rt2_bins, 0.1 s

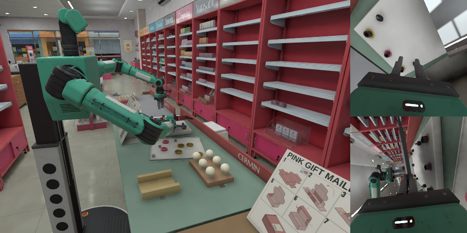R 588 212 136, 22 96 -16, 1 -16 -99, 4. L 549 522 157, 0 0 -100, -68 -73 0, 33. Base. Camera 371 -1176 618, 16 94 -30, 98 -18 -2

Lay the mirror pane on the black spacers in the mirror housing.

0 126 146 126 128 128 128 255 128 128 128 128 128 128 179 128 128 128
